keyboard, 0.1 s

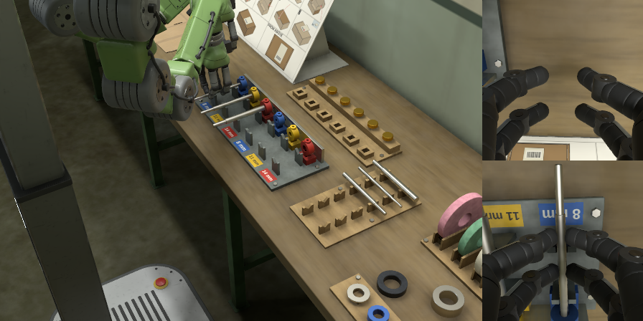R -111 948 1396, 0 100 0, -47 0 88, 4, tips 18 -11 146, 18 9 146, -18 9 147, -18 -10 147. L -95 903 1547, 0 100 -1, -48 1 88, 24, tips 18 20 147, 18 -20 147, -18 -20 147, -18 20 146. Base. Camera 1001, -3 65 76, 100 4 0

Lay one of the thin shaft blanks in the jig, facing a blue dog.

R> z4 thumb 0 -1 0 index 0 1 0 middle 0 1 0 ring 0 -1 0
